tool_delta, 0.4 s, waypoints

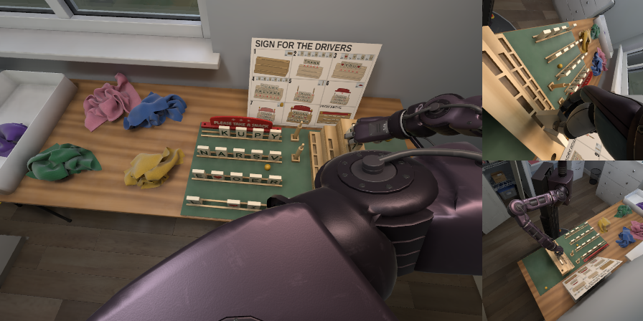R 338 471 293, 28 90 35, -96 25 11, 8, tips 13 31 104, 18 51 104, 3 51 102, -8 34 55, -18 33 50. Base. Head -32 64. Camera 656, 0 90 44, 100 0 0

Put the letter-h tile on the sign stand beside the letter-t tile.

R500501508501497500492t500509497i500496499m500496498r500500500l501500499 B500500500
